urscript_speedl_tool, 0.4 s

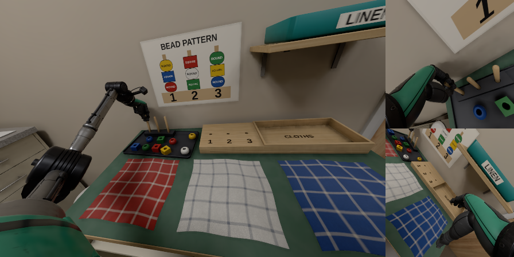R 365 115 149, 4 100 8, -20 -7 98, 96, tips 15 -12 123, 21 106 124, 4 106 125, -13 107 122, -28 104 102. L -300 274 633, -1 100 -1, -9 -1 -100, 0, tips 16 -46 122, 25 -51 125, 6 -50 122, -10 -43 55, -22 -42 50. Base. Head 32 17. Camera 380, -7 50 86, 99 14 0

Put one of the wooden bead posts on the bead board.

speedl(in_tool([0.000, 0.000, 0.000, 0.00, 0.00, 0.00]), a=5) # right
rq_move(0) # right
set_thumb([0.000, 0.000, 0.000]) # right
set_index([0.000, 0.000, 0.000]) # right
set_middle([0.000, 0.000, 0.000]) # right
set_ring([0.000, 0.000, 0.000]) # right
set_little([0.000, 0.000, 0.000]) # right
speedl(in_tool([0.000, 0.001, -0.042, 0.00, 0.00, 0.00]), a=5) # left
rq_move(255) # left
set_thumb([0.001, -0.009, -0.006]) # left
set_index([-0.003, 0.008, -0.003]) # left
set_middle([0.000, 0.006, -0.002]) # left
set_ring([0.000, 0.000, 0.000]) # left
set_little([0.000, 0.000, 0.000]) # left
set_base([0.000, 0.000, 0.000])
set_head([0.00, 0.00])
